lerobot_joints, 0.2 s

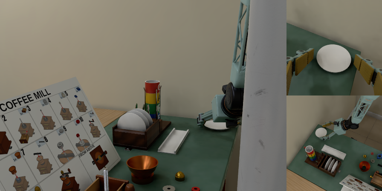R joints -5 56 110 0 -43 0, 1032 90 27, 83 7 -55, 9 -100 0, 126. Torso joints 162. Base. Camera -204 278 454, 96 9 -25, 9 -100 -1
{"j1.pos": -5.2, "j2.pos": 56.0, "j3.pos": 109.8, "j4.pos": 0.1, "j5.pos": -42.7, "j6.pos": 0.1, "grip.pos": 72, "t1.pos": 162.1, "forward.pos": 0.0, "left.pos": 0.0, "turn_left.pos": 0.0}

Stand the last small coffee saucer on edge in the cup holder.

{"j1.pos": -5.2, "j2.pos": 56.0, "j3.pos": 109.8, "j4.pos": 0.1, "j5.pos": -42.7, "j6.pos": 0.1, "grip.pos": 57, "t1.pos": 162.1, "forward.pos": 0.0, "left.pos": 0.0, "turn_left.pos": 0.0}
